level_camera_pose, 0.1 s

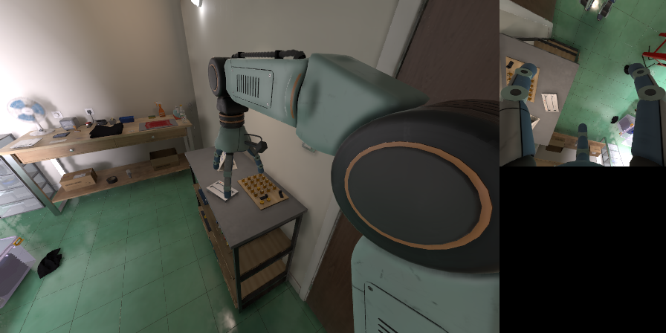R -43 275 401, 0 100 0, -93 0 -36, 142, tips 0 -82 147, 71 41 147, -71 41 147. Base. Camera 726, 0 52 85, 100 0 0
R489569350500600500407500464142t500500500i500500500m500500500 B500500500

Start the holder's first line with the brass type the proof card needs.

B505513488
